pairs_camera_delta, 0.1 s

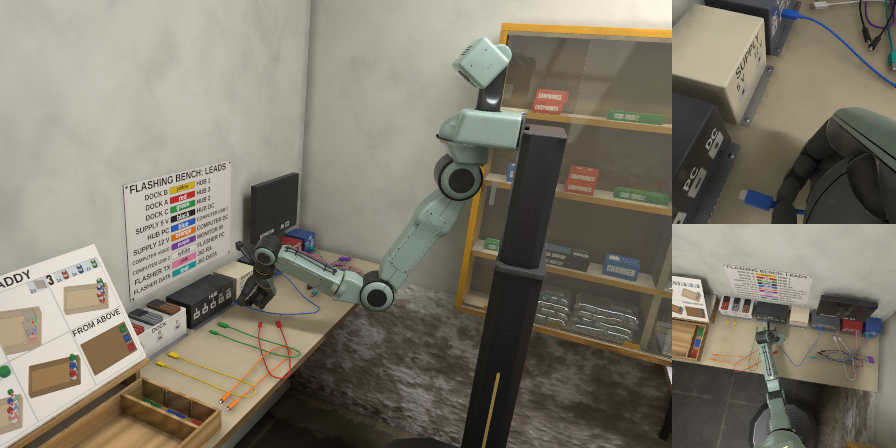R -300 267 1608, -60 79 12, 41 17 90, 0, tips 22 45 129, 25 63 131, 8 53 80, -14 50 70. Base. Camera 817, 7 -95 -31

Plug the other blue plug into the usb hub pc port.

position x=-1 y=+1 z=+1 rotation rx=+1.0 ry=+0.2 rz=-0.2 thumb thumb_x=+0 thumb_y=+3 thumb_z=-1 index index_x=+0 index_y=-3 index_z=-2 middle middle_x=+0 middle_y=+0 middle_z=+2 ring ring_x=+0 ring_y=+0 ring_z=+1 | base forward=+0 left=+0 turn_left=+0.0
